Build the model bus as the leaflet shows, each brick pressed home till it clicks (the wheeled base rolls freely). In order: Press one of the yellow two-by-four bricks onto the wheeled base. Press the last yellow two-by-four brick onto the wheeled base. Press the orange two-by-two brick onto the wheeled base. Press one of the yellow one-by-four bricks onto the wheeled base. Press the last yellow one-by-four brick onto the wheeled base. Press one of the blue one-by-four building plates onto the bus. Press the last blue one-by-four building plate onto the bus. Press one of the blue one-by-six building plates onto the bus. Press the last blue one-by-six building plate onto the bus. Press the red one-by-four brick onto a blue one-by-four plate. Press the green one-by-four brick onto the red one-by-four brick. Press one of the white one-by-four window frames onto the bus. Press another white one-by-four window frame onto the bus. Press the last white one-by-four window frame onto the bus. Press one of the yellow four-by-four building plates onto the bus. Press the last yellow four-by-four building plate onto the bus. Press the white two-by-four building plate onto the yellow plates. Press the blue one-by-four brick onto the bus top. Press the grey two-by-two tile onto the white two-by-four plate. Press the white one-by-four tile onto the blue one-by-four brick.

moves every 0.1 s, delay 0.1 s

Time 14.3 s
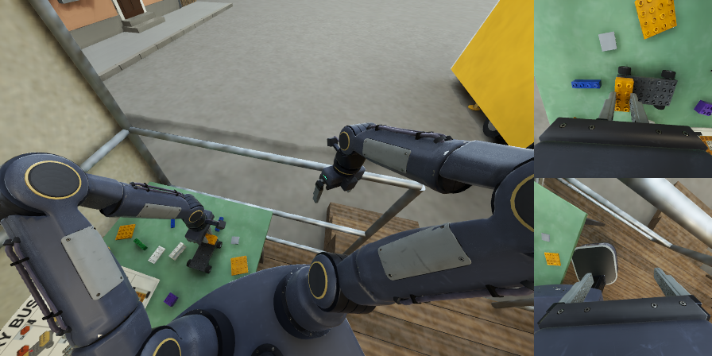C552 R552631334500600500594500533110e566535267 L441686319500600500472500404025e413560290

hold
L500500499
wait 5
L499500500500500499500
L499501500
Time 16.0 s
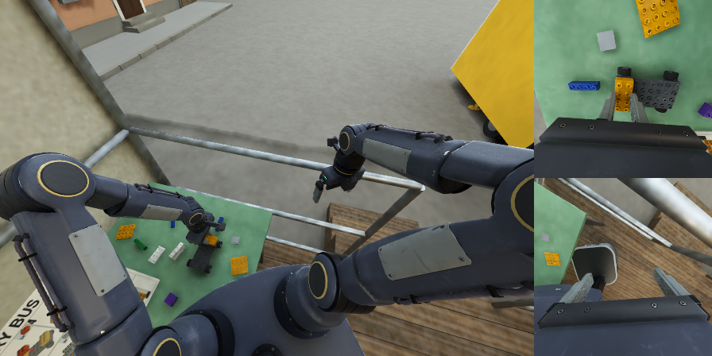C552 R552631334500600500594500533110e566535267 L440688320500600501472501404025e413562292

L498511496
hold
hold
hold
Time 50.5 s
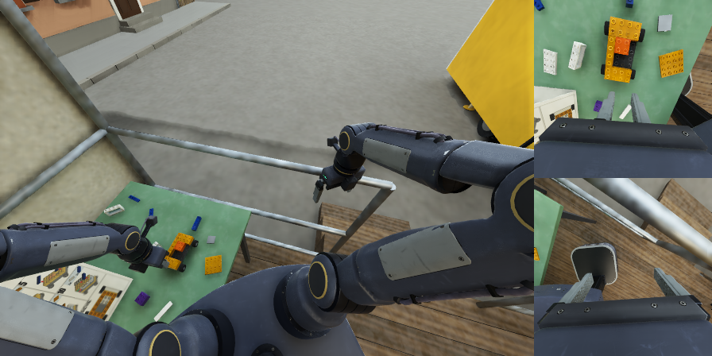C552 R552631334500600500594500533110e566535267 L408672289501600500598499482029e404543254

L469507446500494500500
L474510443500493500500
L481512441500493501500
L486514441499494501500
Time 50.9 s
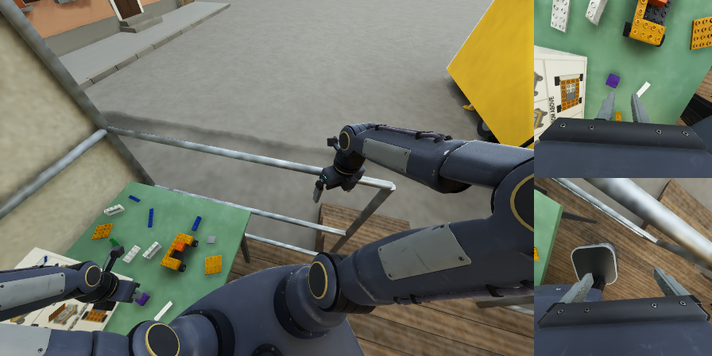C552 R552631334500600500594500533110e566535267 L394675267501600500600499491029e401543242

L492517440499494501500
L497520441500494500500
L501523450500495500500
L504526458500495500500
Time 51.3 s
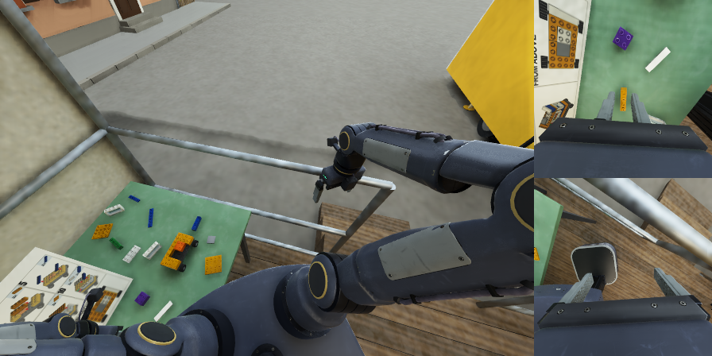C552 R552631334500600500594500533110e566535267 L390683242500600501600500500029e395546235

L503523474
L501520486499499501500
L500511495
hold
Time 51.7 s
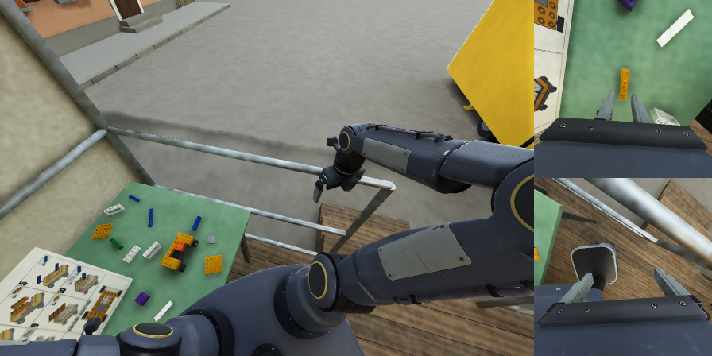C552 R552631334500600500594500533110e566535268 L392693230500600501600500504029e383557238

hold
hold
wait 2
L501500500
L501500501
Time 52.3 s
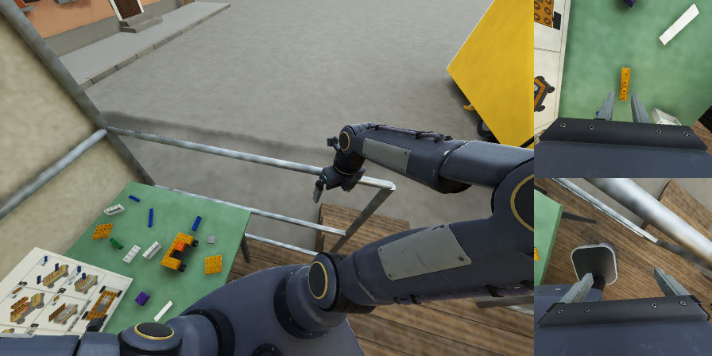C552 R552631334500600500594500533110e566535267 L392694230500600500600500504029e382558239

hold
hold
hold
L501507501
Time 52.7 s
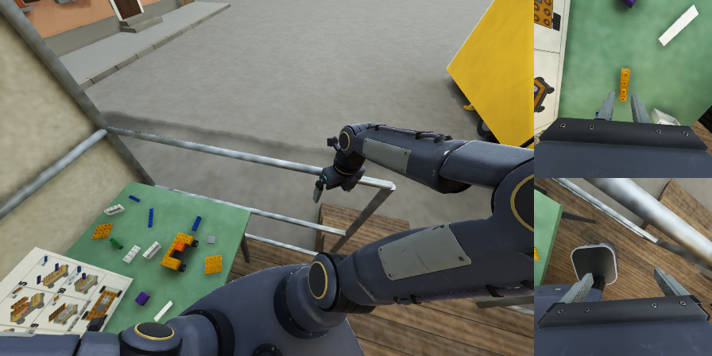C552 R552631334500600500594500533110e566535267 L392694230500600500600500504029e382558240

L501515502
L501515502
L501510500
L501505499
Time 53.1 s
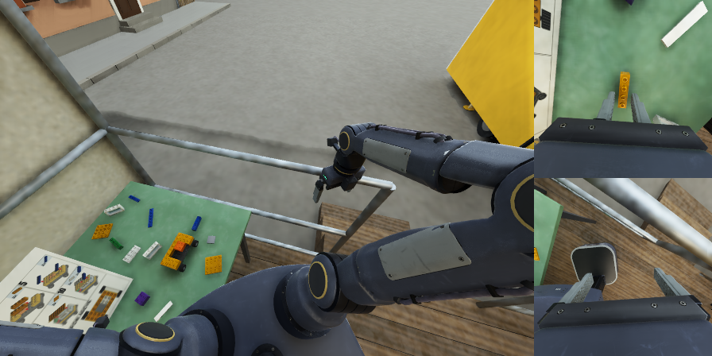C552 R552631334500600500594500533110e567535267 L392699231500600500600500504029e378564244

hold
L500500500
L500500500500500500471
hold
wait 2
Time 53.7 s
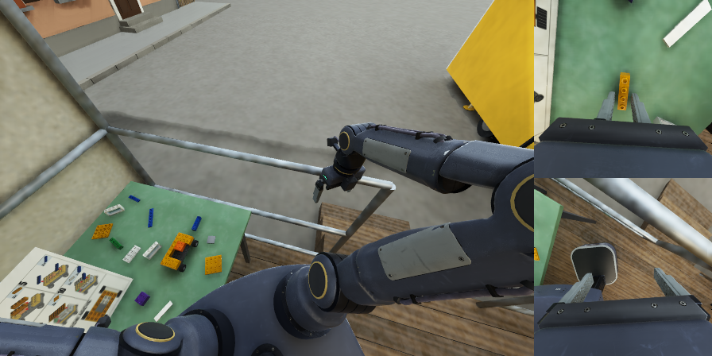C552 R552631334500600500594500533110e566535267 L392700231500600500600500504029e376566246

hold
hold
hold
hold
L498487506
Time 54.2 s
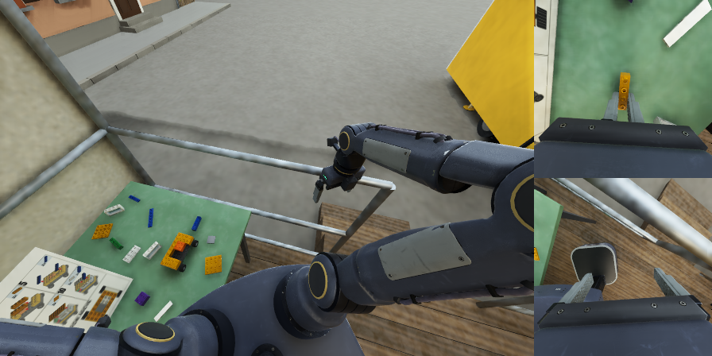C552 R552631334500600500594500533110e566535267 L392700231500600500600500504015e376566246

L496476515500501500500
L492471532500504500500
L490473548500506499500
L492477558500506499500
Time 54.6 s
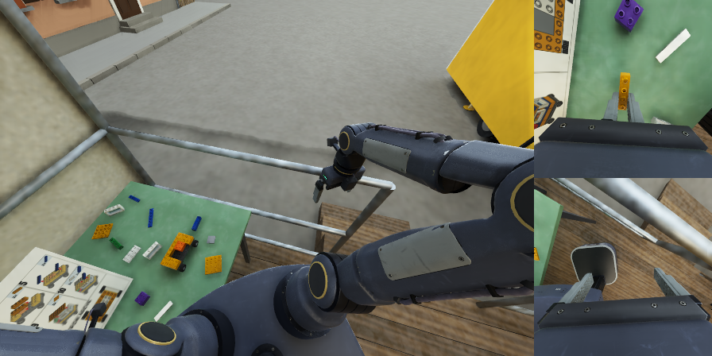C552 R552631334500600500594500533110e566535268 L389691241500600500600500501015e385556244

L496480562500507500500
L504484563501508500500
L511487564501508500500
L520490561501508500500
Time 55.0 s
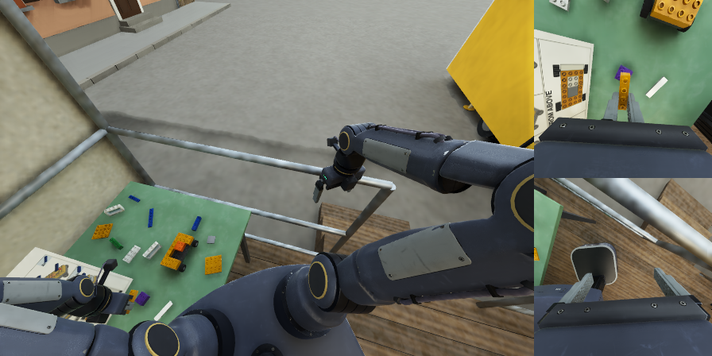C552 R552631334500600500594500533110e566535267 L389683267500600500600500490015e395548250

L528492560500508500500
L535495554500507500500
L541498551501507500500
L542501542501506500500
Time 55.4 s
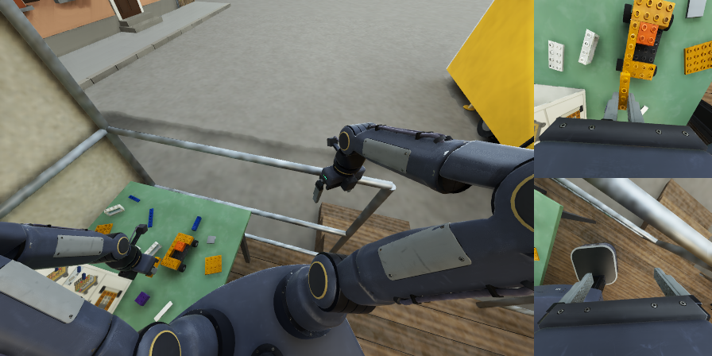C552 R552631334500600500594500533110e566535267 L401680291500600499598500479015e403547264

L540505534501506500500
L528509521
L516512511500502499500
L507510504
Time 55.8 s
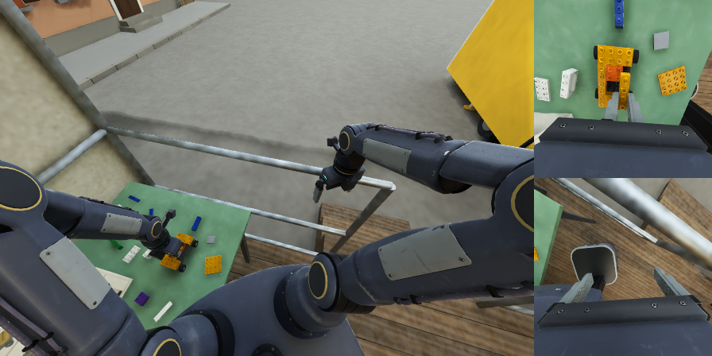C552 R552631334500600500594500533110e566535267 L416683304500600500596500473015e412550278

L502506501
hold
hold
hold
hold
